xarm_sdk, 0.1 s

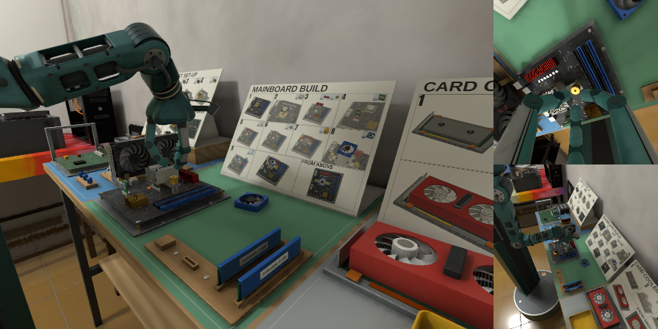R 264 237 903, -10 11 -99, -18 -98 -9, 20, tips 0 -18 153, 16 9 153, -16 9 153. Base. Camera 480 -314 1060, -8 95 -29, 100 8 -2
arm.set_servo_cartesian([263.9, 237.4, 903.0, -174.7, 6.8, -9.7])
arm.set_gripper_position(116)
arm.move_thumb(0.0, -18.4, 152.8)
arm.move_index(16.0, 9.2, 152.7)
arm.move_middle(-15.9, 9.2, 152.6)
base.move(0.0, 0.0, 0.0)

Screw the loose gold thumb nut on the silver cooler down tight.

arm.set_servo_cartesian([254.3, 235.7, 933.1, -174.7, 6.8, -9.7])
arm.set_gripper_position(240)
arm.move_thumb(0.0, -31.8, 152.8)
arm.move_index(27.7, 15.8, 152.6)
arm.move_middle(-27.7, 15.8, 152.6)
base.move(0.1, 0.0, 0.0)
